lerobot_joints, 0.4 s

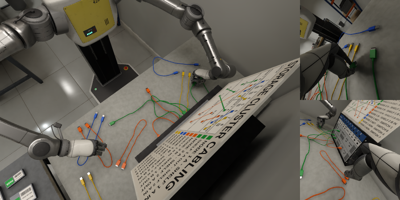R joints 89 87 -123 103 10 20 76, 620 -351 193, 13 22 -97, 66 71 25, 14, tips 15 29 134, 17 72 136, 7 47 80, -11 44 71. L joints 63 43 -63 56 110 -105 -153, 643 315 33, 4 -28 -96, 99 15 0, 4, tips 16 -37 134, 17 -66 136, 7 -49 68, -11 -47 60. Torso joints 696. Base. Camera 830 -220 941, -29 24 -93, 65 76 -1
{"right_j1.pos": 89.2, "right_j2.pos": 87.4, "right_j3.pos": -123.0, "right_j4.pos": 103.0, "right_j5.pos": 10.4, "right_j6.pos": 19.9, "right_j7.pos": 76.3, "right_grip.pos": 14, "right_thumb_x.pos": 15.0, "right_thumb_y.pos": 29.2, "right_thumb_z.pos": 134.2, "right_index_x.pos": 16.6, "right_index_y.pos": 71.6, "right_index_z.pos": 135.7, "right_middle_x.pos": 7.2, "right_middle_y.pos": 47.2, "right_middle_z.pos": 80.0, "right_ring_x.pos": -11.0, "right_ring_y.pos": 43.5, "right_ring_z.pos": 71.3, "left_j1.pos": 62.5, "left_j2.pos": 43.4, "left_j3.pos": -63.1, "left_j4.pos": 55.8, "left_j5.pos": 109.8, "left_j6.pos": -104.7, "left_j7.pos": -152.9, "left_grip.pos": 4, "left_thumb_x.pos": 16.4, "left_thumb_y.pos": -37.4, "left_thumb_z.pos": 133.6, "left_index_x.pos": 16.7, "left_index_y.pos": -66.2, "left_index_z.pos": 136.5, "left_middle_x.pos": 7.5, "left_middle_y.pos": -49.0, "left_middle_z.pos": 67.7, "left_ring_x.pos": -11.5, "left_ring_y.pos": -46.6, "left_ring_z.pos": 60.3, "t1.pos": 695.7, "forward.pos": 0.0, "left.pos": 0.0, "turn_left.pos": 0.0}

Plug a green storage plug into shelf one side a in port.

{"right_j1.pos": 89.1, "right_j2.pos": 87.3, "right_j3.pos": -122.9, "right_j4.pos": 103.0, "right_j5.pos": 10.4, "right_j6.pos": 19.8, "right_j7.pos": 76.2, "right_grip.pos": 14, "right_thumb_x.pos": 15.4, "right_thumb_y.pos": 29.1, "right_thumb_z.pos": 134.2, "right_index_x.pos": 16.6, "right_index_y.pos": 71.4, "right_index_z.pos": 135.7, "right_middle_x.pos": 7.1, "right_middle_y.pos": 46.4, "right_middle_z.pos": 79.0, "right_ring_x.pos": -11.0, "right_ring_y.pos": 43.7, "right_ring_z.pos": 70.8, "left_j1.pos": 58.0, "left_j2.pos": 51.8, "left_j3.pos": -60.9, "left_j4.pos": 65.0, "left_j5.pos": 115.7, "left_j6.pos": -95.8, "left_j7.pos": -139.9, "left_grip.pos": 0, "left_thumb_x.pos": 21.4, "left_thumb_y.pos": -61.7, "left_thumb_z.pos": 124.8, "left_index_x.pos": 21.4, "left_index_y.pos": -40.0, "left_index_z.pos": 125.6, "left_middle_x.pos": 7.4, "left_middle_y.pos": -49.0, "left_middle_z.pos": 67.9, "left_ring_x.pos": -11.5, "left_ring_y.pos": -46.7, "left_ring_z.pos": 60.3, "t1.pos": 696.2, "forward.pos": 0.0, "left.pos": 0.0, "turn_left.pos": 0.0}
